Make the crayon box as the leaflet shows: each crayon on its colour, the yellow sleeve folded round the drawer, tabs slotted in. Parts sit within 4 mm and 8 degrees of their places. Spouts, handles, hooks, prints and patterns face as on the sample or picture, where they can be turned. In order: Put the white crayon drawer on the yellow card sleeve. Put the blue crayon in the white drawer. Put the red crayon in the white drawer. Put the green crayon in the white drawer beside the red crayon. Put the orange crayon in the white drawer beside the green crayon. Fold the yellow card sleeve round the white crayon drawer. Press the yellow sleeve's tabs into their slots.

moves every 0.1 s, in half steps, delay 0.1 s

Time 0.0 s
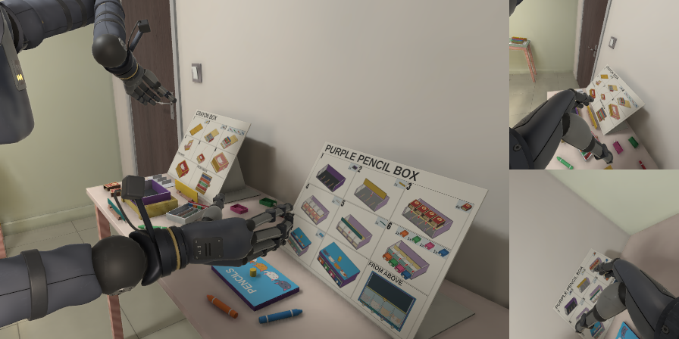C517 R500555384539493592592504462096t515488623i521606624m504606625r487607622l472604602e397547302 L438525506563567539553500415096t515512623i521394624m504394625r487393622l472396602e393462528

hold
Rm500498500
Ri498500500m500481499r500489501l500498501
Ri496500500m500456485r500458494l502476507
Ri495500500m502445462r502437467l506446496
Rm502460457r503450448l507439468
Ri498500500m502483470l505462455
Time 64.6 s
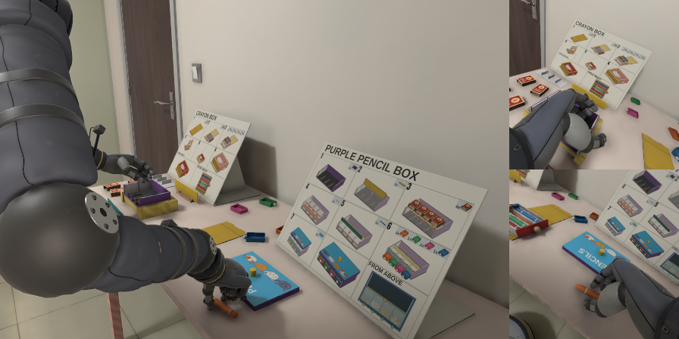C517 R482621412481597518569500572010t515527625i515561626m507544574r490540566l479539559e460535317 L412591529581557487484500401046t515484624i521423625m504423625r488422622l473420609e296539494

Rt500507499i501493499
Rt500508499i501493499
Rt500507499
Rt500506499i500496499
Rt500510497i501492497m500500498r500501498l500500499
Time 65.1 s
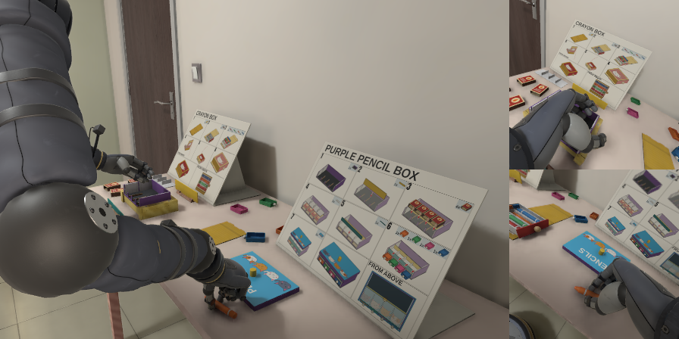C517 R482621412481597518569500572003t515531625i517554626m507544574r490540566l479539559e460535317 L412591529581557487484500401046t515484624i521423625m504423625r488422622l473420609e296539494

Rt501514496i502488495m500500497r500500497l500500497
Rm500500497r500500497
Rt501514496i502488496m500500497r500500497l501501497
Rm500500497r500500497
R500500500m500500497r500500497l501501498e503498501
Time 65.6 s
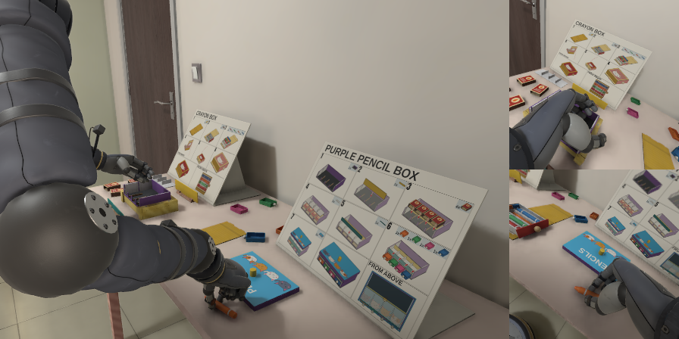C517 R482621412481597518569500572002t516532625i516553626m507544570r490540562l479540556e460535317 L412591529581557487484500401046t515484624i521423625m504423625r488422622l473420609e296539494

R500488500m500500497r500500497l500500498e508490497
R501472502
R501442509501502502500t501510498i502491497m500500497r500501497l500500498
R495422522502504503500t500506499i501494498r500501499l500501498
R484426554507506507500m500501499r499502500l500501500
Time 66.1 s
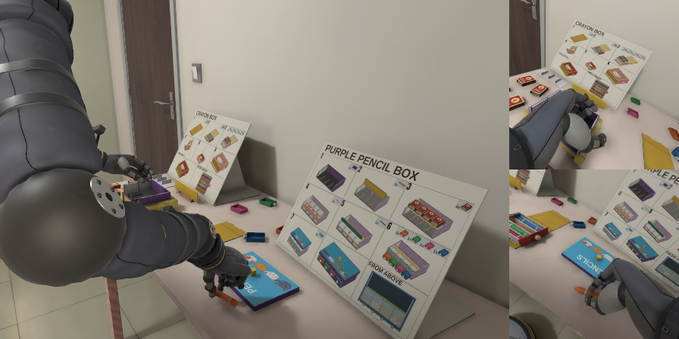C517 R482612414481596519570500572002t515532625i517554626m507544565r490541558l479541553e462531316 L412591529581557487484500401046t515484624i521423625m504423625r488422622l473420609e296539494

R472442583510508513500m500501501l500500501
R454464600510510513500t501507498
R442482604511508510500m500500501r500500501
R440490608509506506500e459590582
R445492612505506504500e463584596
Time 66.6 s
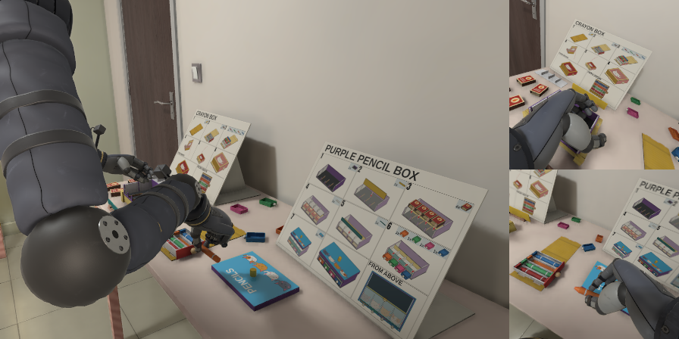C517 R470601438473592528575501566002t515532625i516554626m507545566r490542559l478541553e458544326 L413591529581557487484500401046t515484624i521423625m504423625r488422622l473420609e296539494

R450496613
R453502614501504502500
R453512614504506502500
R453522607504506502500
R464538579503504501500t501509498i501491497
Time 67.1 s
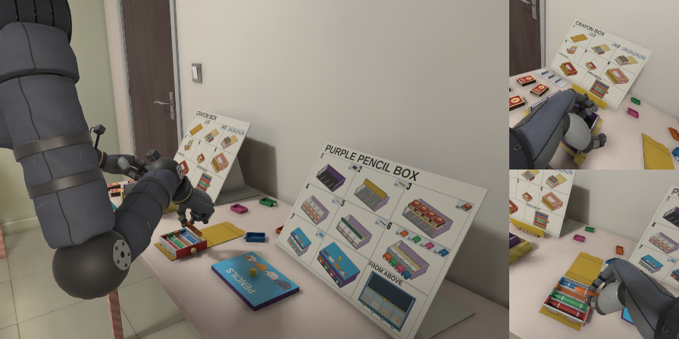C517 R457602470472591532578501563002t515532625i516554626m507544566r490542559l478541553e447563355 L412591529581557487484500401046t515484624i521423625m504423625r488422622l473420609e296539494

R479550549503504501500t502510497i502490496m500500499r500500499
R492544521504504502500t502511497i502489496m500500498r500501498l500501499
R498528504t502512497i502488496l500501498
R501514497t501511497i501489496m500500498r500501498
Rt501507498i501493497m500500499
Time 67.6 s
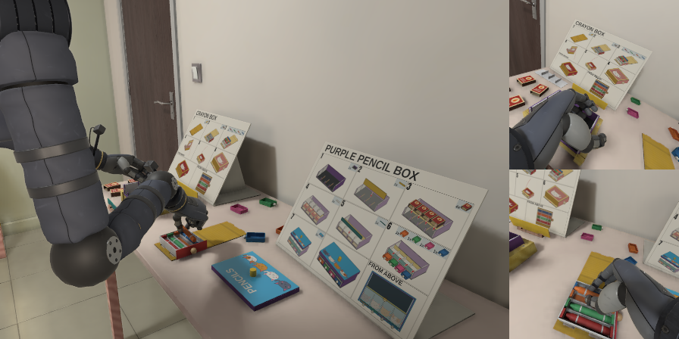C517 R453612479472590535580501560002t515532625i516554626m507544564r490543557l478542552e439567367 L412591529581557487484500401046t515484624i521423625m504423625r488422622l473420609e296539494

R500500500t501506498i501493498m500500501r500500501l501499501
Rm500500502r500499502
R500502500i501493498m500500502l501499502
R499512498500502500500m500500502
R498522497e494500499
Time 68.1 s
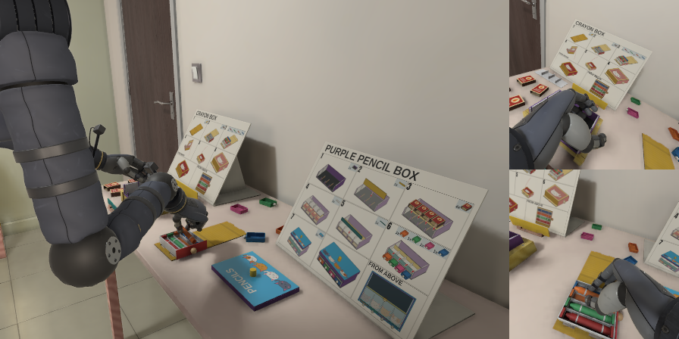C517 R453612479472590535580501560002t515531625i516554626m507544565r490542559l479541553e439567367 L412591529581557487484500401046t515484624i521423625m504423625r488422622l473420609e296539494

R496524498499502498500e497500499
R499520498e498500501
R500510500
hold
hold
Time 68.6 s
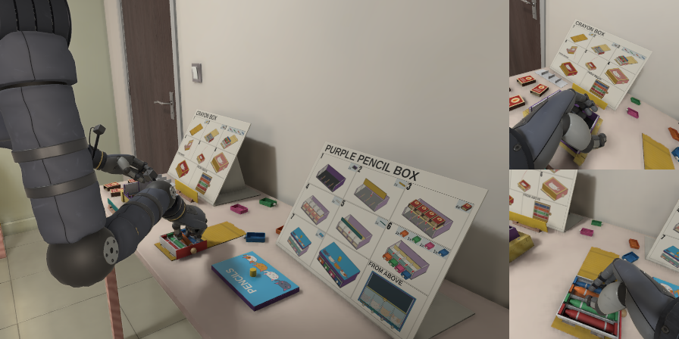C517 R452617479473590535581501559003t515531625i516554626m507544566r490542559l479541553e438567367 L412591529581557487484500401046t515484624i521423625m504423625r488422622l473420609e296539494

Rt500505499i501495498
Rt500502500i500498500
Rt500499500i500501500
Rt500498500i500502500
Rt500497500i499503500
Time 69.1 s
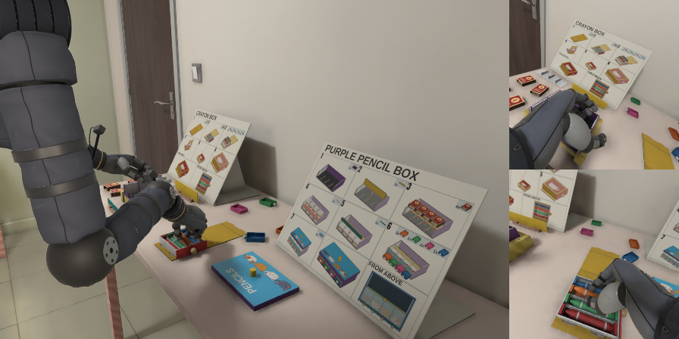C517 R452617479473590535581501559004t515531625i516555626m507544567r490542559l479541553e438567367 L412591529581557487484500401046t515484624i521423625m504423625r488422622l473420609e296539494

Rt500496500i499504500
Ri499509500m500499503r500499503l500499502
Ri499508499m500499505r500499505l500498503
Ri499508499m500499505l501498503
Ri499506500r500499504l501499502
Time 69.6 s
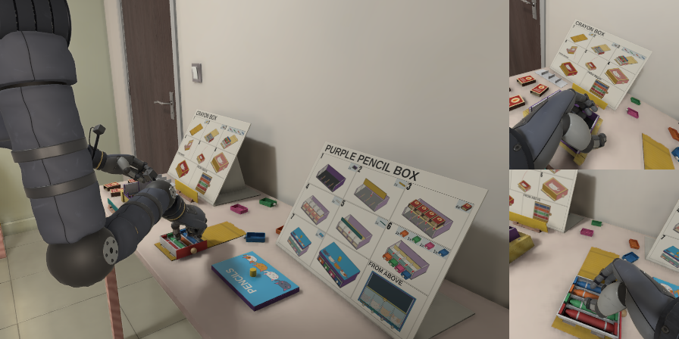C517 R452617479473590535581501559010t515527625i515562625m507543570r490541562l478539556e438567367 L412591529581557487484500401046t515484624i521423625m504423625r488422622l473420609e296539494

Rt500499499m499500502r500500502l500500502
Rm499500502r500500502
hold
R500500500t500502500l500500501
R500498500t500503501
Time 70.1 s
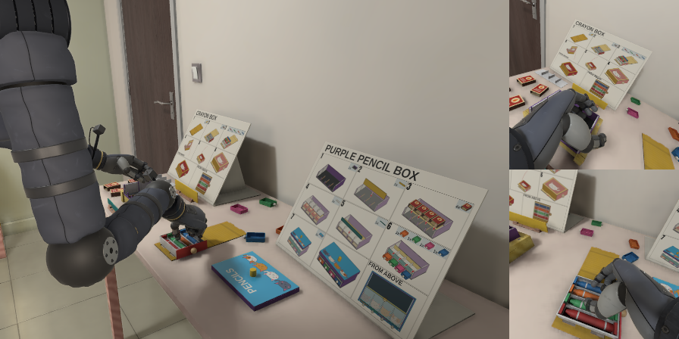C517 R452617479474590535581501559013t515526624i515565625m506543574r490540566l478539558e438567367 L412591529581557487484500401046t515484624i521423625m504423625r488422622l473420609e296539494

R500496500i500500501l501501501
R500492500i500499500
R500486500i500498500
R500482500
R500488500
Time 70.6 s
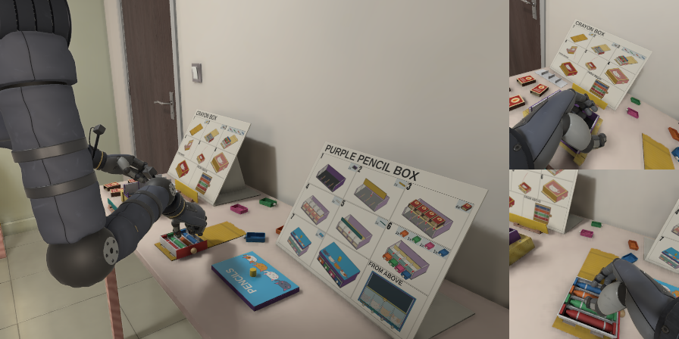C517 R452615479473590535581501559010t515529625i515565626m506543574r490540566l479539559e438567367 L412591529581557487484500401046t515484624i521423625m504423625r488422622l473420609e296539494

hold
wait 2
Lt500503501i500496501m500504499r500501500
Lt500512502i498486502m500520488r500514494l501507499
Lt500521500i496479500m501532468r501533476l504526492
Lt500523498i495480498m502526459r502535457l507540471
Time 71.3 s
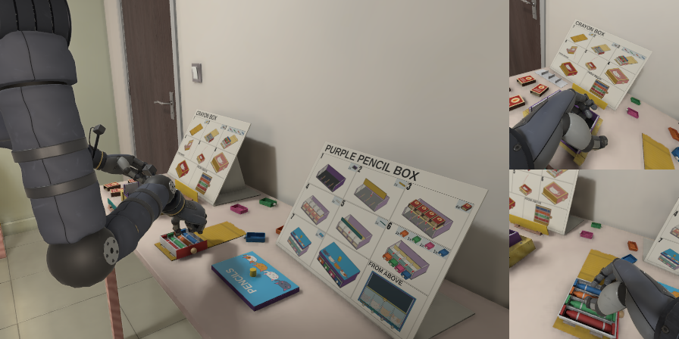C517 R452614479473590535581501559010t515529625i515565626m506543574r490540566l479539559e438567366 L412591529581557487484500401049t515488625i521417627m504430622r488426620l473422609e296539494

Lt500517497i496486497m502513468r499520457l505531457
Lm501503485r501506474l502513462
Li499497499m500502493l500501482
Lm500500495r501500498l501500496
Lm500499496r501500498l501500498
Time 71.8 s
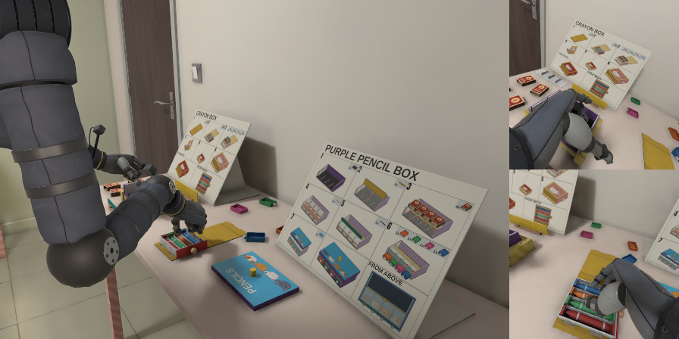C517 R452614479473590535581501559010t515529625i515565626m506543574r490540566l479539559e438567366 L412591529581557487484500401071t515512623i515395624m506458577r490461571l479462563e296539494

Lr500500498e498516482
Lr500500498e498530463
Lr500500498l500500499e501534457
Lr500500498e503534456
Ll500499499e506534456
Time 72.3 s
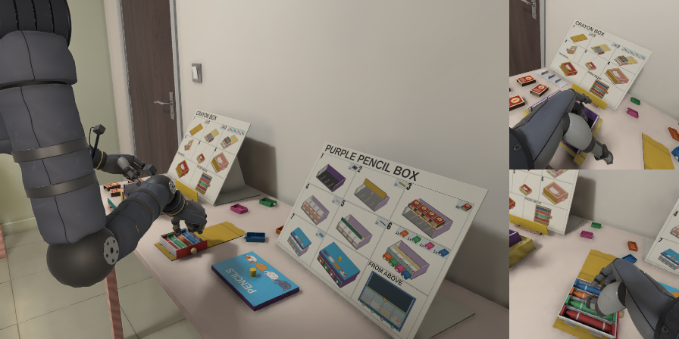C517 R452614479473590535581501559010t515529625i515565626m506543574r490540566l479539559e438567366 L412591529581557487484500401072t515513623i515394624m506456574r490461568l479462561e296544488

Lr500499499e507532455
Lr500499499e512532455
Le514532454
Le518532453
Le521532451
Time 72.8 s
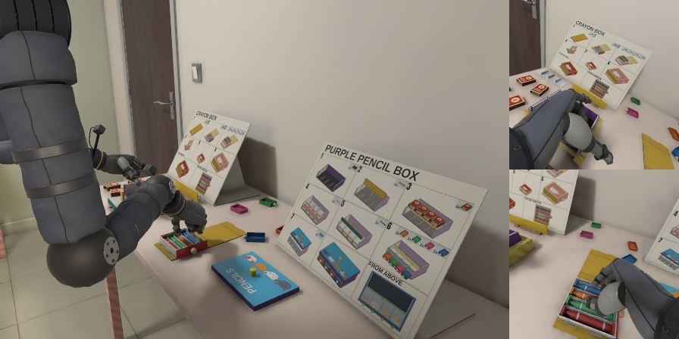C517 R452614479473590535581501559010t515529625i515565626m506543574r490540566l479539559e438567366 L412591529581557487484500401072t515513623i515394624m506456574r490460566l479461560e298552476

L500500500e525532449
Le531532448
Le538530443
Le544530442
Le552530439
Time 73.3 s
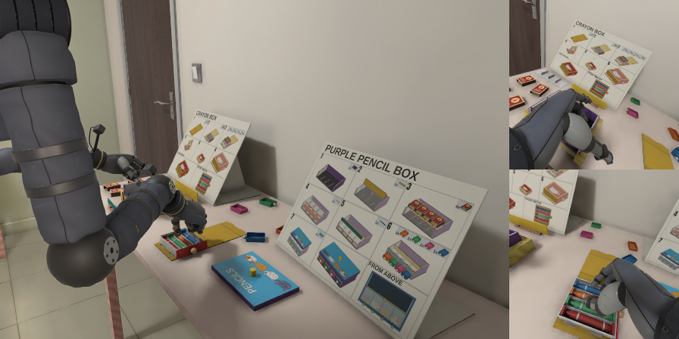C517 R452613479473590535581501559010t515529625i515565626m506543574r490540566l479539559e438567366 L412591529581557487484500401072t515513623i515394624m506456574r490460566l479461560e306561462

Le556526442
hold
Le513504487
hold
hold
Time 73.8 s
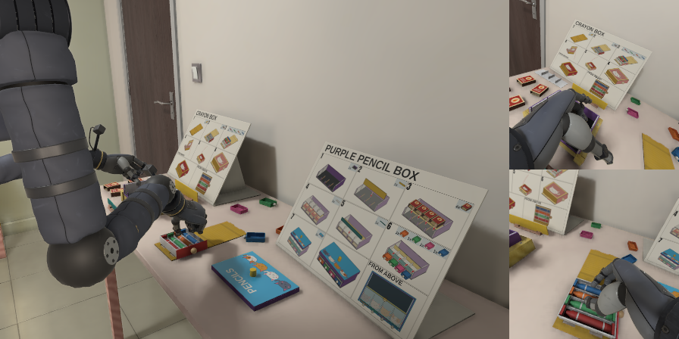C517 R452614479473590535581501559010t515529625i515565626m506543574r490540566l479539559e438567366 L412591529581557487484500401072t515513623i515394624m506456574r490460566l479461560e316566451

hold
R503482501 L511496484502508499500t500493502i500507502
R508466505497500499500 L524494464504516500500t500488502i500511502
R525456522491498496500 L541494441507524500500t500489501i500512501
R548458539480496494500 L555494426509532499500t500489500i500512500
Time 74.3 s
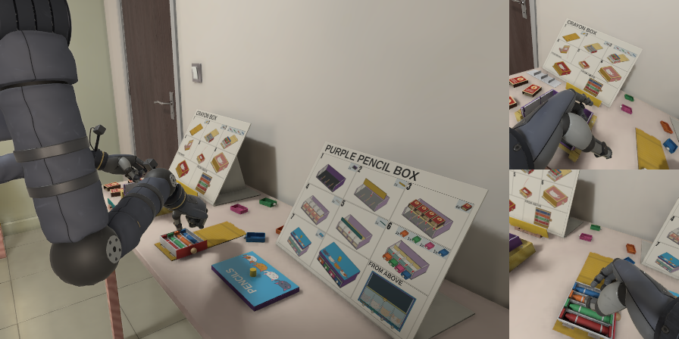C517 R454609479474591533580502559010t515529625i515565626m506543574r490540566l479539559e439567367 L416590523580558482476502403058t515504625i515404626m506456574r490460566l479461560e315565452

R566472558469494491500e575478602 L564504418509538499500t500491499i500510499
R579490571459494488500e592458624 L570518412507540503500t500490500i500511500
R585506572457494487500e589440631 L568526408504542507500t500488500i500512500
R577518563459494488500e557438622 L566526405501544509500t500488500i500512500
R552532538472496489500e519458587 L561534408498544508500t500490500i500512500
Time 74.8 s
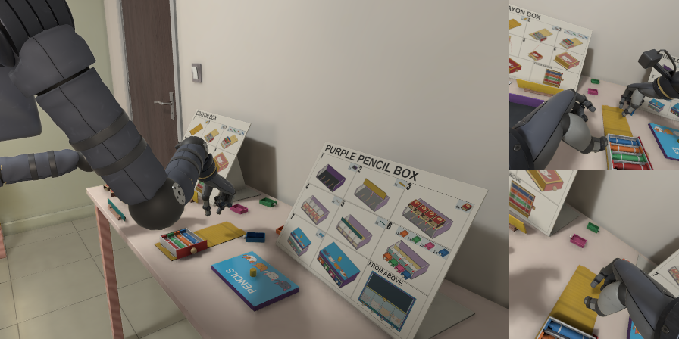C517 R473606495482598500578514561010t515529625i515565626m506543574r490540566l479539559e458559395 L433594498567562458443506418033t515487625i515422625m506456574r490460566l479461560e316565459

R522542520487498494500e496482547 L554546417496540509500t500491500i500512500
R506538506493500497500 L538556441497530507500t500491500i500512500
R502522499 L521560466499520506500t500490500i501512500
R500510500 L509546488499510503500t500489500i501506500
L503526498498504501500t500494500i500502500
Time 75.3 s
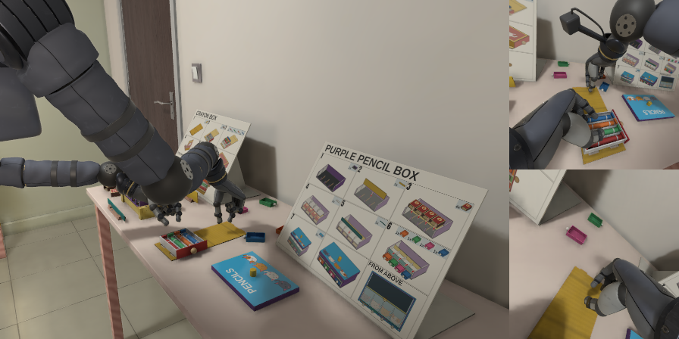C517 R478614498486598489578518560010t515529625i515565626m506543574r490540566l479539559e460553408 L443607481548564441422500437011t515474625i515438626m506457574r490460566l479461560e326565468

L500510500500502500500t501491497i502511496m500500499r500500499l500500499
Lt500497500i500502500m500500501l500501500
L500500500t500493498i501506498m500500499l500500499
Lt501484494i502513494m500500497r500500497l500500498
Lt500499500i499500500m500499500r500500501l500500501
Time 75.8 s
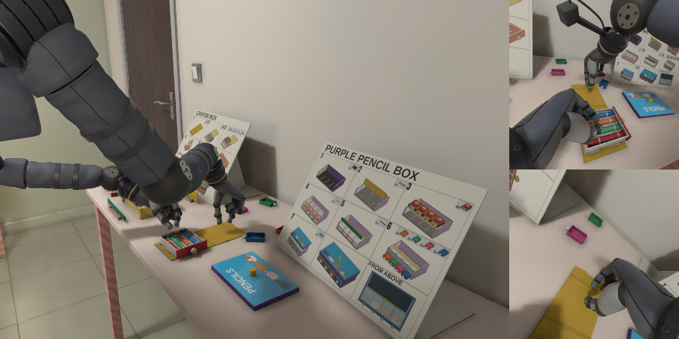C517 R478614498486598489578518560010t515529625i515565626m506543574r490540566l479539559e460553408 L443610481547564440421500439000t516464624i517446624m506457574r490460566l479461559e328565469

Rt499496501i499506501 Lt501492498i501507498m500500499r500500499l500500499
Rt499483502i499519502 Lt502482493i503517492m500500497r500500498l501499498
Rt499469501i499532500 Lt503476489i505522488m500500497
Rt500465498i500530498 Lm500500497r500500497l501499498
Rt501475496i501522496 Lt503479489i504520489m500500497r500500497l500500498
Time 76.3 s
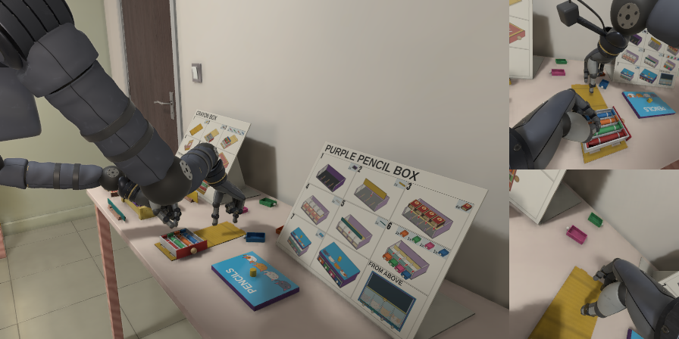C517 R478614498486598489578518560046t514506627i514591627m506543574r490540566l479539559e460553408 L443610481547564440421500439000t515458622i517450623m506456570r490460563l479460556e328565469

Li505519489m500500497l500500498
Lt504480489i505518489m500500497r500500497l500500498
Lt504481489m500500497l500499498
Rt500504501i500496501 L500502500t500509502i499490503m500500503r499499505l500501502
R501502502t500511502i500488502 L500510500t500510502i499489504r500500507
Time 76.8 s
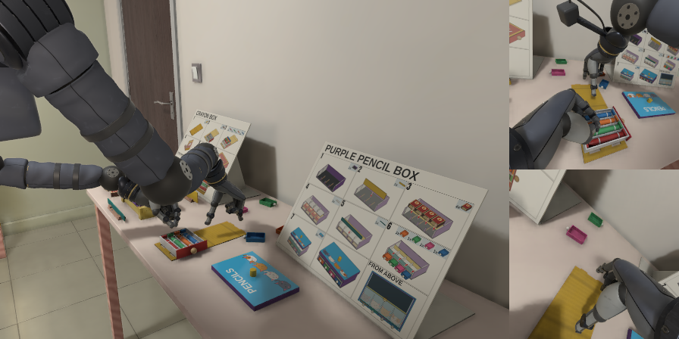C517 R478614498486598489578518560071t515488623i515606624m506543574r490540566l479539559e460553408 L443610481547564440421500439000t515458621i517449623m506456566r490460559l479459553e328565469

R503504505t500514501i500489501 L498520501r500499505l501502504
R506504506t500512498i500487495 L498526501t500504501m500500502r500500502
R506506506t500509493i500488489 L497526502t500500501m500500502r500500501l500500502
R506508506t500510487i501487483 L498522501m500500502
R507508507t500510485i501489488 L500516500t500498500m500500502l500500501
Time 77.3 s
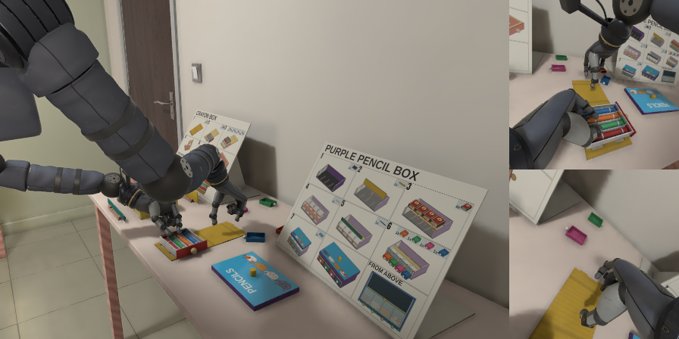C517 R480616500486598489578518560041t515507620i515583617m506543574r490540566l479539559e460552410 L443616481547564439421500439004t514467624i516439627m506456571r490460566l479462558e329565469

R508508509t501512488i501490493 L500514500t500498500m500500502l500500501
R510510508t501513494i501490499 L500514500m500500502
R510510508i501495500 L500514500i499500500
R510510508t501509499i501495500 L500514500t500499501i499500500
R510510508t500501500i500499499
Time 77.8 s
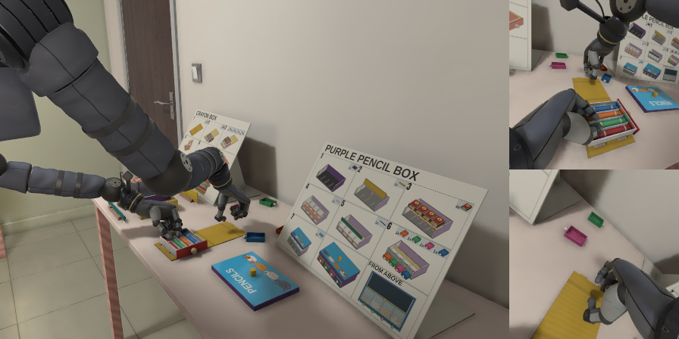C517 R482618502486598489578518560018t517523607i517569608m506543574r490540566l479539559e459550413 L443619481547564440421501439001t515465624i517442626m506456574r490460566l478461559e330565469

R511510510t499496499i500496498m500500499r500500499l500500499 L500512500t498498500i499499500
R508510509t500499500i500497500m501500500r500500501l500499500
R507512507t501503500r500500501 L499510498
R505512504m500500501l500500501 Lt496497499
R505510504t500501500 Lt496496499
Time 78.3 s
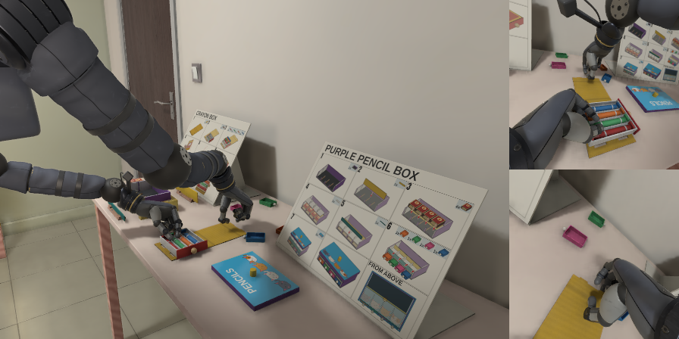C517 R484621504486598489578518560012t517526606i517565608m507543574r490540566l479539559e459548417 L443619482547564439421501439000t517465625i516444625m506456574r490460566l478461559e331565469

R504508502t500501499i501497499m500500499r500500499l500501499
R503508501t500502500i500499500m500501500l501500500 Lt496496499
R501508502t500501500i500498500 Lt495495499
R501506502t500501500i499501500m500500501
R501506502i500501500 Li499498501
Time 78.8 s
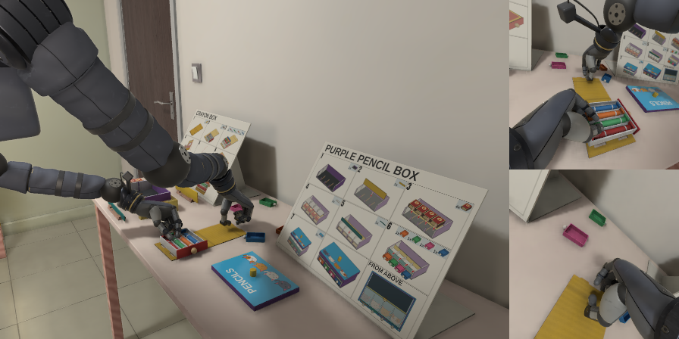C517 R484623504486598489578518560010t517529606i518563608m506544574r490540566l479539560e458548418 L443619482547564439421500439000t517465625i516444625m506456574r490460566l478461559e331565469

R503508501 Lt494495498
R503506501
R501506502 Li499497500
R501506502 Lt493495498
R500506500
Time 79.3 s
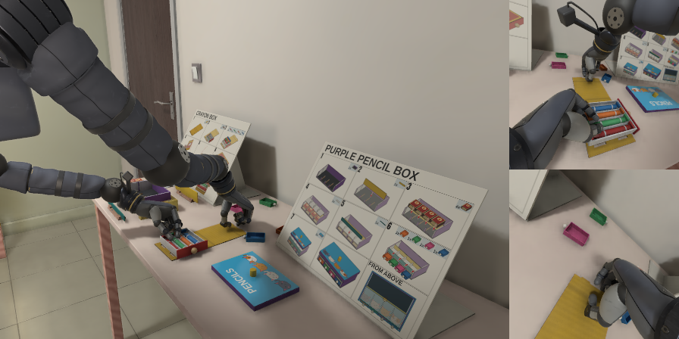C517 R484624504486598489578518560009t517529606i518564608m506543575r490540566l479539560e457548419 L443619481548564439421500439000t517464625i516443625m506456574r490460566l478461559e331565469

R496504498 Lt493495497
R494502494
R494502494 Lt492495498
R491500494 Lt492494498
R491484494 Lt497495499i500501500
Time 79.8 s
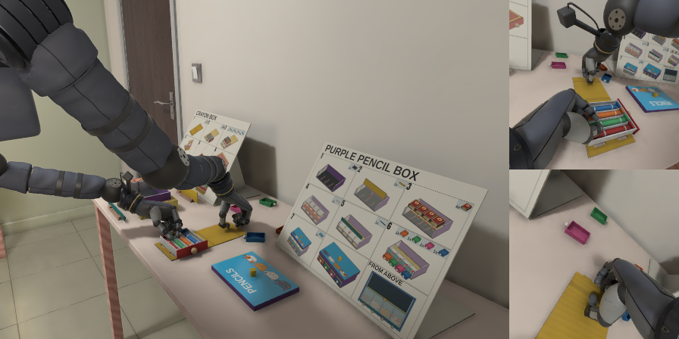C517 R483625503486599489578517561010t517529606i518566608m506543575r490540566l479539560e457549417 L443619481548564439421500439000t516464624i516443625m506456574r490460566l478461559e331565469

R490466492i500496499 Lt499492497i501506498m500501498r500500498l500499499
R486456490i500494498 Lt499493498m500500497r500500497l501499497
R482452486i501492498 Lm500500497
R478450483i501493498 Lm500500497r500500497l501499498
R473452479i501492497e513510471 Lm500500497r500500497l500500498
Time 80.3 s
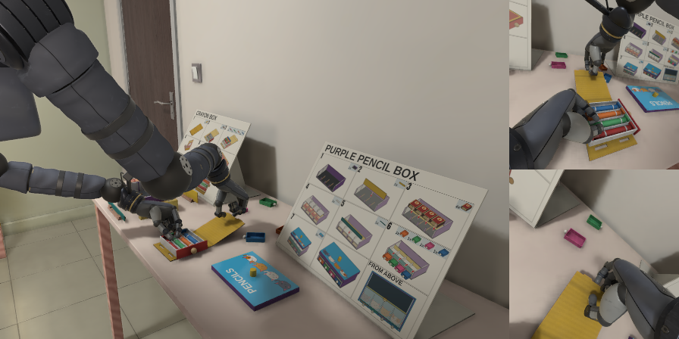C517 R481615501487599490578517561012t517529606i517568609m506543575r490540566l479539560e459551411 L443619482547564439421500439000t517465625i517445625m506456571r490460563l479460557e331565469

R466456476i501492497 Lm500500497l500500498
R472462477i500498499 Li500503499m500500497r500500497l500500498
R495486496i499502501 Lm500500497r500499498l500499498
R522514517i499503501 Lt498492497
R536532532 Li500503499r499499499
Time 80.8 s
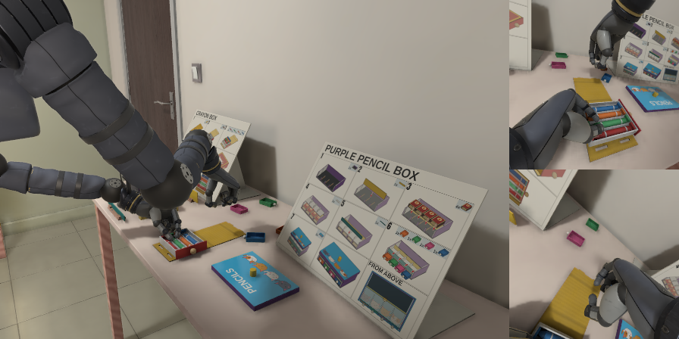C517 R475605496486599489578517560008t517529606i518562607m506543574r490540566l479539560e461554405 L443619481547564439421501439000t518466625i517445625m506456567r490460559l479460554e331565469

R539542532 Li500502499r499499499
R534548528 Lt498491498i500503499
R527548521
R515532512 Lm500500501l500500501
Lt498491497r500500501
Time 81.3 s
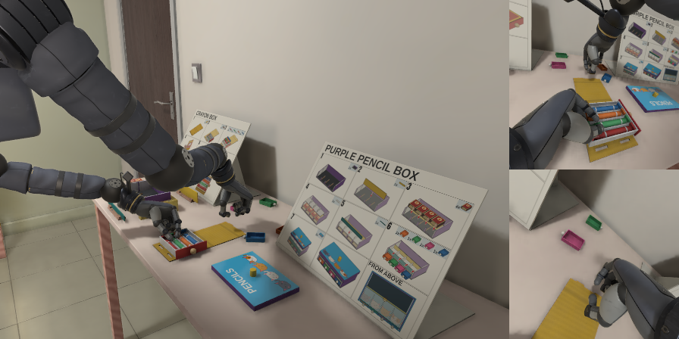C517 R484617504486598489578518560009t517529606i518564608m506543574r490540566l479539560e460549415 L443619481548564439421501439000t518466625i517445624m506456566r490458558l478459553e331565469

hold
hold
Lm500500499r500499499l501500499
hold
R503502501
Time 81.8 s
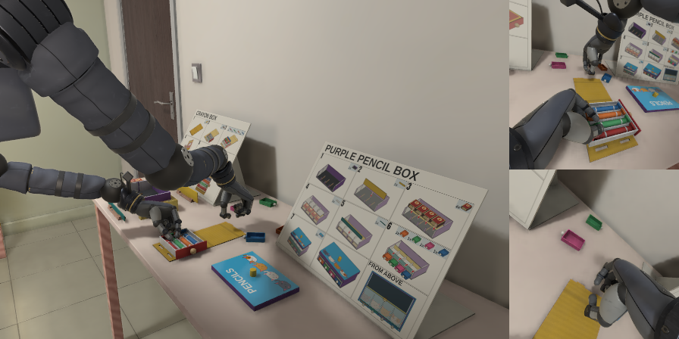C517 R484617504486598489578518560009t517529606i518564608m506543574r490540566l479539560e460549416 L443619481548564440421501439001t518466625i517445624m507456566r490458559l478459553e331565469

R504504502
hold
hold
hold
R499514498
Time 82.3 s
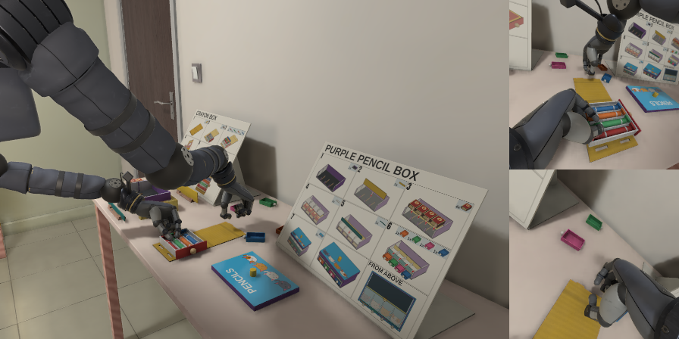C517 R485618504486598489578518560009t517529606i518564608m506543574r490540566l479539560e459548416 L443619481548564440421501439001t518466625i517445624m507456566r490458558l479459553e331565469

R499526494
R499530494500502500500
R500528496
R499524498
R497518499
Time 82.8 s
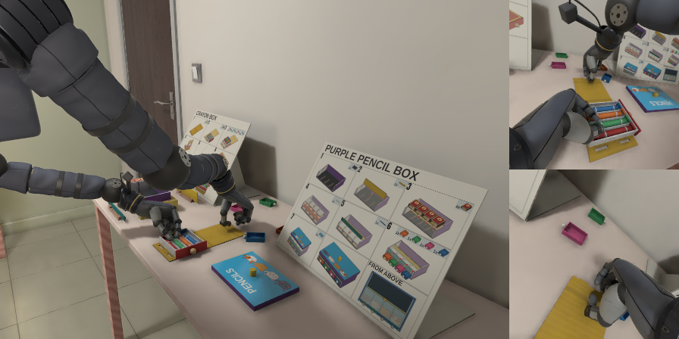C517 R484624503486598489578518560009t517529606i518564608m506543574r490540566l479539560e458549417 L443619481548564440421501439001t518466625i517445624m507456566r490458558l479459553e331565469

R496508498
R493504493
R490504492
R490500492i500501501
R490484492
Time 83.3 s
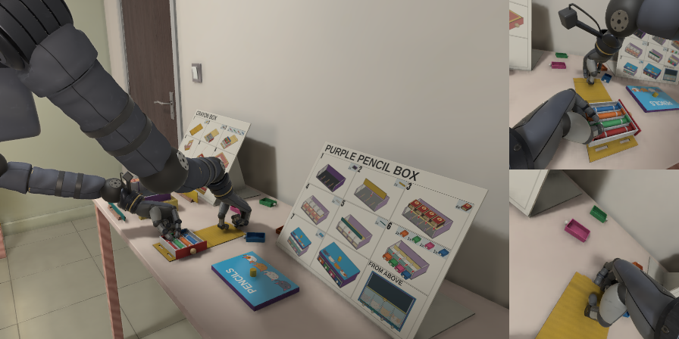C517 R482625502486599490578517560010t517529606i517566608m506543574r490540566l479539560e457550415 L443619481548564440421501439001t518466625i517446624m507456566r490458558l479459553e331565469

R490468492i500497500
R486454490
R483450487i501493498e515506474
R479450485i501493497
R475450483i501494497
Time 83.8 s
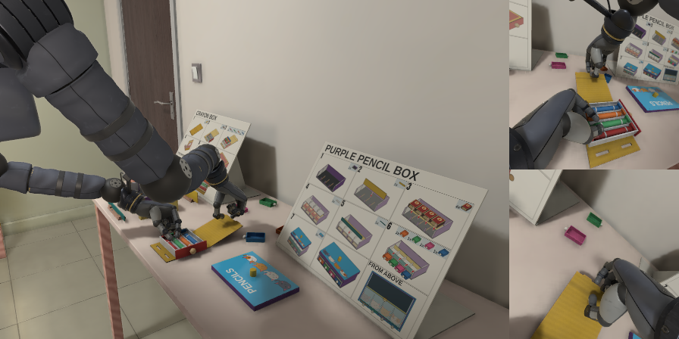C517 R479614499486599490578517560010t517529606i517565609m506543574r490540566l479539560e459552410 L443619482548564440421501439000t518466625i516445625m507456566r490458558l479459553e331565469

R473452479i500500499
R469458477
R469466477i499502501 Ll500500501
R474476481i500501501 Lm500500501
R496494498
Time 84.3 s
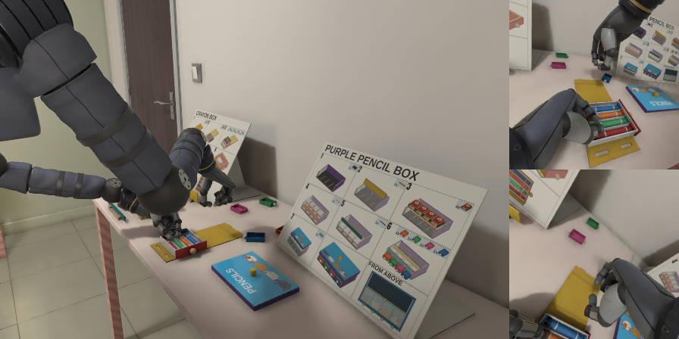C517 R471603493486599490578517560009t517529606i518564607m506543574r490540566l479539560e460555402 L443619482548564440421501439000t518466625i516445625m507456566r490458558l478459553e331565469

R521512515
R533524527
R534530528 L497510499499500503500
R537538529
R540544530
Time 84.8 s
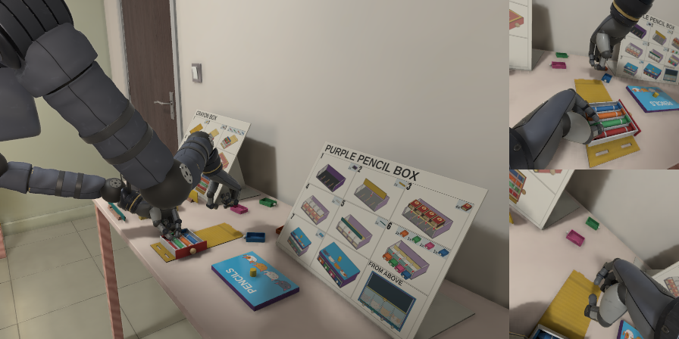C517 R477607497486598489578518560009t517529606i518564608m506543574r490540566l479539560e460554406 L443619482548564439421500438000t518466625i516445625m507456567r490458558l478459554e331565469

R535548525
R527548521
R515530512
R507510503
hold
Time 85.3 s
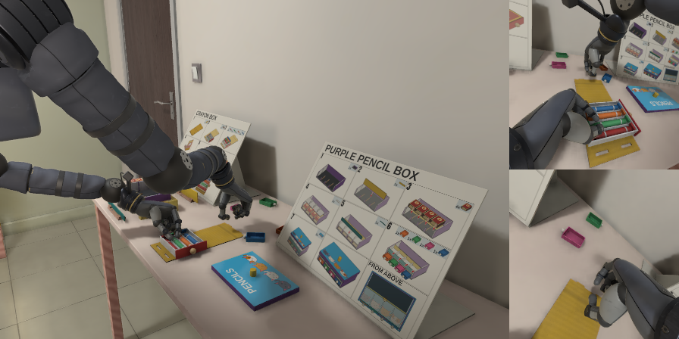C517 R483618502486598489578518560009t517529606i518564608m506543574r490540566l479539560e459550414 L443619482548564439421500438000t518466625i516445625m507456567r490458558l478459554e331565469

hold
R490512492
R482522483500502500500
R480526479
R485524483
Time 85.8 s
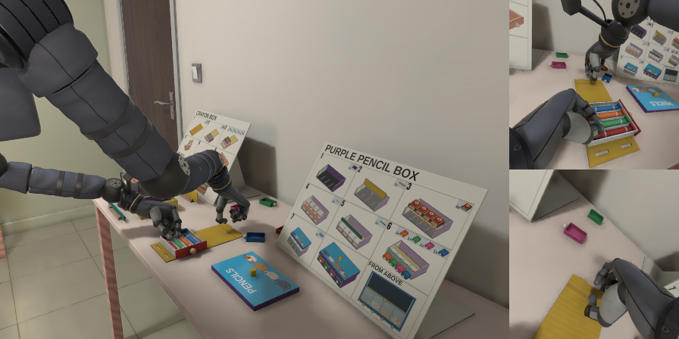C517 R481620500486598490579518559009t517529606i518564608m506543574r490540566l479539560e458552412 L443619482548564439421500438000t518466625i516445625m507456567r490458558l478459554e331565469

R492522491 L499506498501502502500
R496518498 L499504498501506502500
R498512501 L495504496
L491504494
R499504498 L490504492
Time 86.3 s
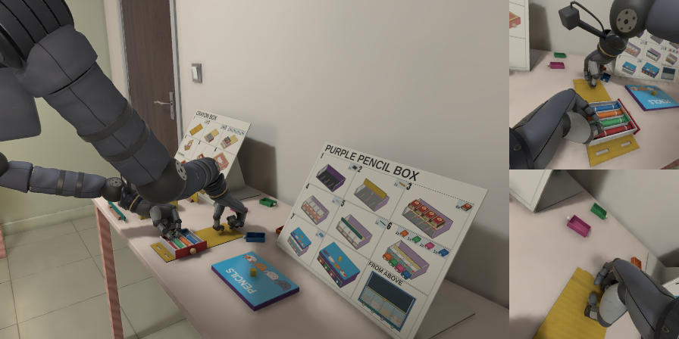C517 R480624498486599490579517559009t517529606i518563607m506543574r490540566l479539560e457553410 L443619481546564439420501440000t517464624i516443625m507456567r490458558l478459554e331565470

Ri499502501 L490506492
L490506492
L490506495
hold
Ri499503502 Li501506498r500501501
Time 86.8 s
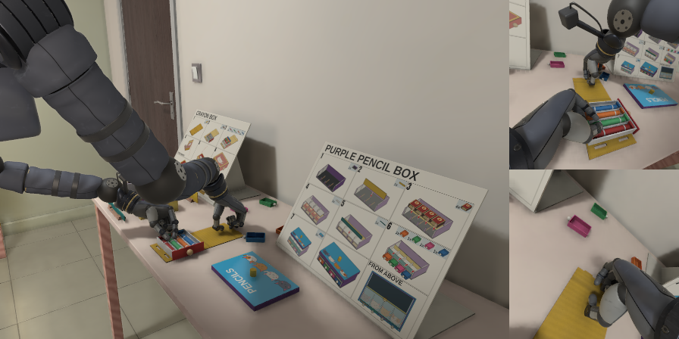C517 R479624498486599490579517559009t517529606i518563607m506543574r490540566l479539560e457553410 L441619480546564439420501440000t517462624i516443625m507456567r490458558l478459554e328565469

L496508498
R502502499 L496512498t499496499i501506498m500500499r500500499l501500500
R508496505 Lt499495499i501507498m500500498l500500499
R515490509 Lt499494498i501507497m500499498r500499498l500499498
R519494516 Lt498504501i499498501m500503506r500503505l501503504
